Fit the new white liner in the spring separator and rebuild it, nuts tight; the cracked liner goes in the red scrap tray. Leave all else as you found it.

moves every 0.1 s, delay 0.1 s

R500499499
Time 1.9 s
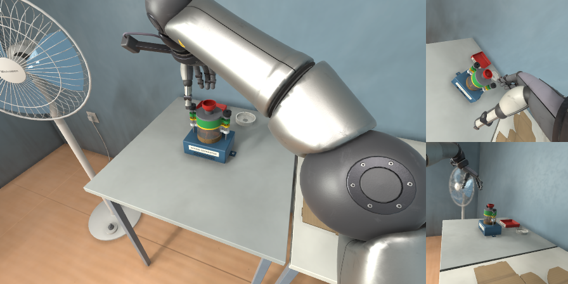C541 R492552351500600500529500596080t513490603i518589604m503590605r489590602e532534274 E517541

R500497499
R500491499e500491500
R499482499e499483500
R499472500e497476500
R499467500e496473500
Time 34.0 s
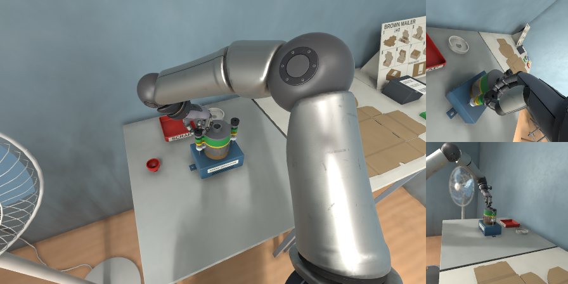C548 R491601351501600499585500552016t517524604i520554605m504551604r492536547e529529301 E478548

hold
R498499501
hold
hold
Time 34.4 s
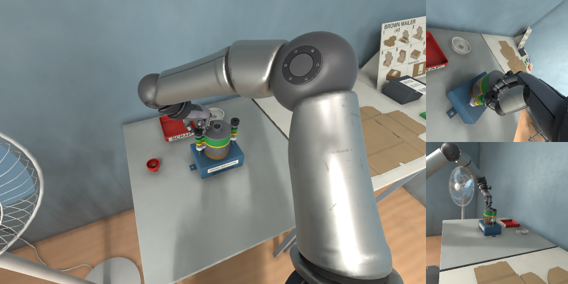C548 R491601351501600499584500555016t516524604i520554605m504552605r492536547e529529301 E478548

hold
Rt498546470i496474487m499479488
R499499501500495501500t495541477i496478490m500482491e506501501
R500499500500477501500t496534484i497482493m500484493
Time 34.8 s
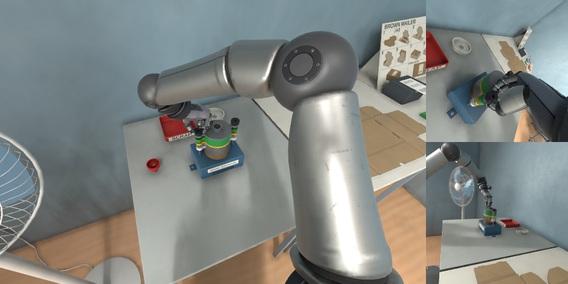C548 R490601352501600500584500555017t511524604i520553605m505554605r492536547e530529301 E478548

R501498498500455500500t503528489i496489496e539494495
R501497497500437500500t511520494i494494498m503481490
R500497497500429500500t516516497i496493497m499485493
R499498496499430500500t520515496m497489495e565509494
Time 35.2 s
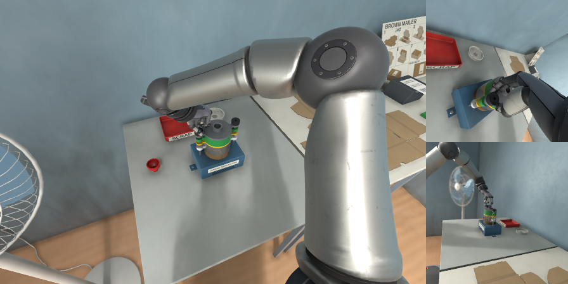C548 R491601352501600500558500582004t494534599i521549604m507552605r492536547e539527299 E478548

R496498495500434500500t514506499m498493497e562517496
R495497494500440501500t512506499i498488497m499492497
R495498494500444501500
R496498494500447501500i497486496
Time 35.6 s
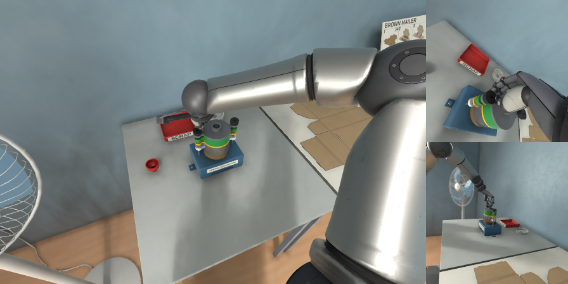C548 R491601352501600499488501599000t504543597i520551605m505547603r492536547e557531298 E478548

R496498493500449501500t510507498i496485495m499490496
R497498493500450501500
R498499493500450501500e521535508
R498499493501450500500i498484494e515536511
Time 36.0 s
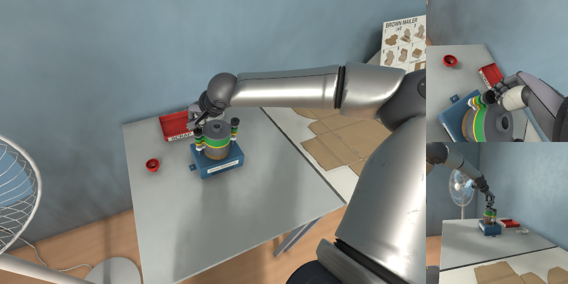C548 R490601352500600499436501577000t503544598i519551606m505547605r492536547e569539297 E478548

R500499493500450500500
R500500493500450500500
R501500493499449500500t511506498
R502500493499444500500
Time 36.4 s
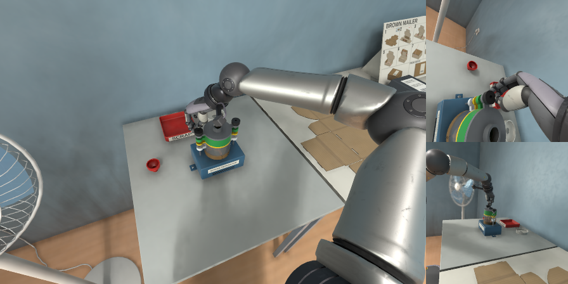C548 R490601352501600500406501533000t503544598i520551606m505547605r492536547e572549301 E478548

R503500494499438500500
R504500494499432501500
R505500495499428501500e445516525
R505500496499425501500e436515522
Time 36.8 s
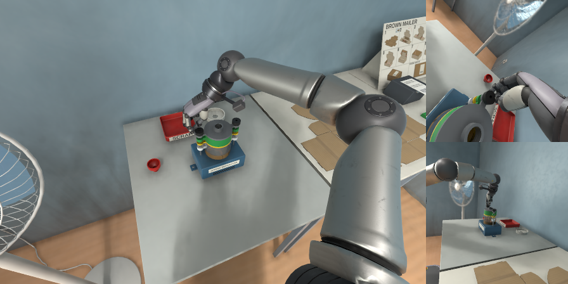C548 R490601352501600501405502470000t503544598i520551606m505547605r492536547e563554308 E478548

R506500497499428501500
R506500498498448500500
R506500499498470500500t511507498i497484494m499488494
hold
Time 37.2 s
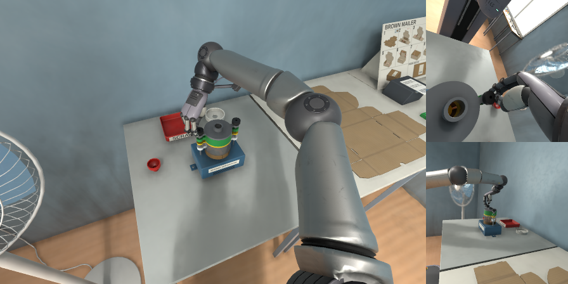C548 R490601351500600501452500412000t503544598i520550606m505547605r492536547e544558315 E478548

hold
hold
hold
hold
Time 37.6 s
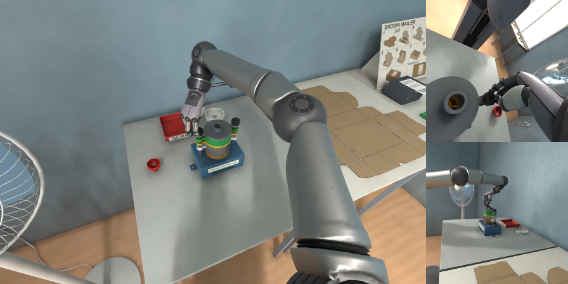C548 R490601351500600499462499407000t502544598i520549606m503547606r492536547e540559316 E478548

Rt512504499i498488496m502490495r500500501
Rt510491504i499499499m502500498r500499504
Rt508475506i501512500m501513500r500498507
Rt506470506i501516499m501518500r500500506
R506500502t508465506i500516499r500499505
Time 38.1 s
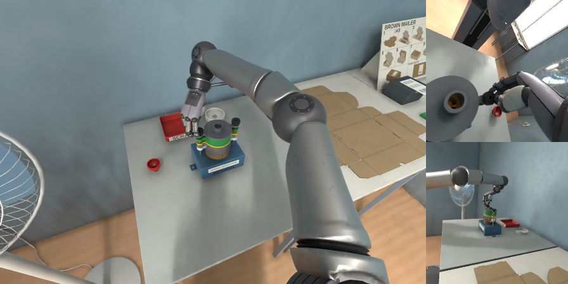C548 R490601351500600499462499407002t502539599i520555606m505554605r492534552e540559316 E478548

Rt514469504i499508499
Rt514483501i499502500
Rt504499500
Rt499506500
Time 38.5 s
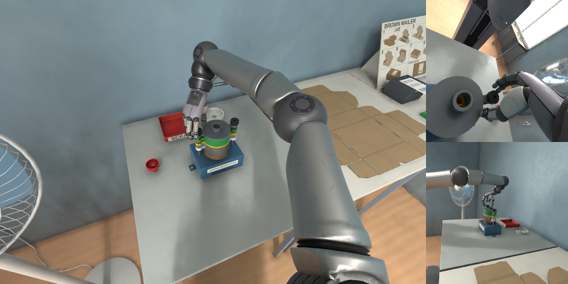C548 R490601351500600499462499408048t515505604i520566605m506565606r492534555e540559315 E478548

hold
hold
hold
R499499499501504500500t500505501i500496500m500497500
R499499499501510500500t500503500i500498499m500498499
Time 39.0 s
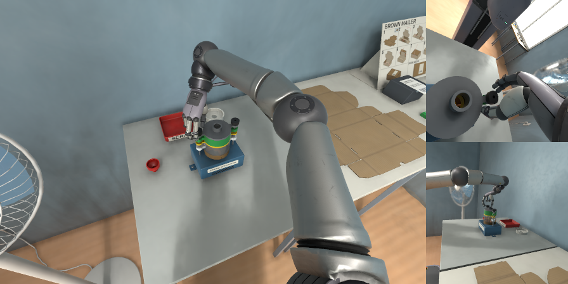C548 R490601351500600499462499408041t513512604i520566606m506565606r492534555e540559315 E478548

R500499499502531500500t500510499i499494499m500494498r500500499
R500499499501552500500t500502500i500498500m500498500r500500501
R500499498501568500500t500509499i500495500m500495500r500500499e567493482
R500498498500575501500t500498501i500501501m500501501r500500501
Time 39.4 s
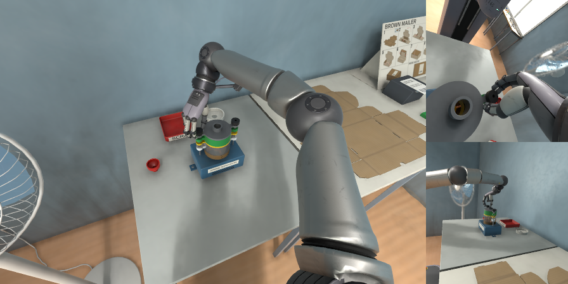C548 R491601351501600501439501421029t513519604i519561605m505561604r492534555e548557314 E478548

R499498498500573502500i500502500
R498498498500567503500
R498498498500561503500t500498500
R498499498500556502500e522481480
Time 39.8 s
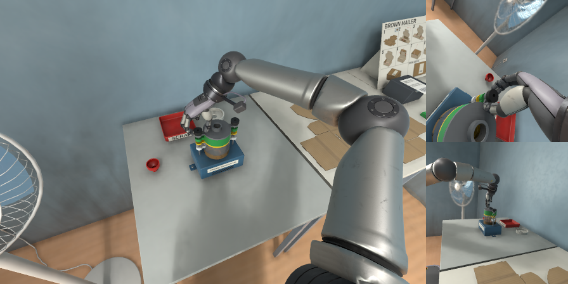C548 R491601352502600501401502489031t513518605i520562605m506561605r492534556e567554307 E478548

R498498498500553502500
R498499498500552502500
R498498499500552502500e492465486
R499499499500552501500
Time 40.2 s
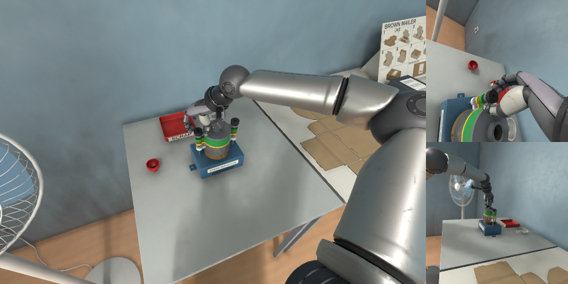C548 R490601351501600501412501548032t513517605i520562605m506562605r492534556e572546301 E478548

R499498500500552501500e475465492
R499499500501553501500
R499499500501555501500
R499499500501558501500e454474500
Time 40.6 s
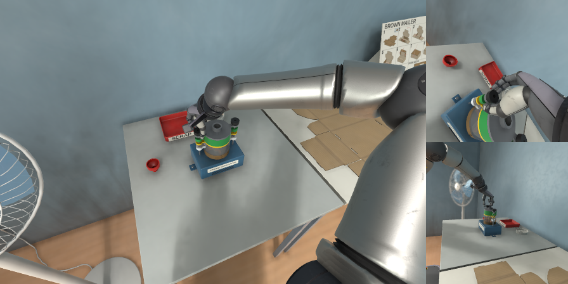C548 R490601351501600499452501588032t513517605i520562605m506562605r492534556e565535298 E478548

R499498500501565501500
R499498500501572501500
R499499500501576500500e431493506
R498499499501578500500
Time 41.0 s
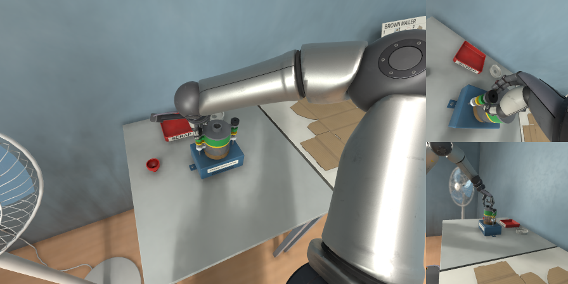C548 R490601351500600499520501598032t513517605i520562605m506562605r492534556e548527298 E478548

R498500498501579500500e438514512
R498499497501575500500
R498499497500554500500
R499499498500530499500
